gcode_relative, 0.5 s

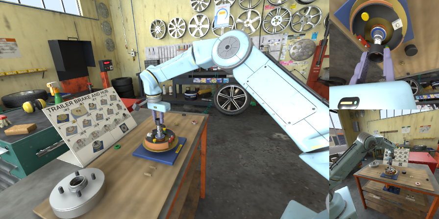R 679 43 165, 0 0 -100, 98 21 0, 30. Base. Camera 137 382 451, 76 -55 -36, -61 -79 -8

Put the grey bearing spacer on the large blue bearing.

G91 G1 X-0.3 Y0.7 Z-18.2 A0.0 B0.0 C0.0 S17.9
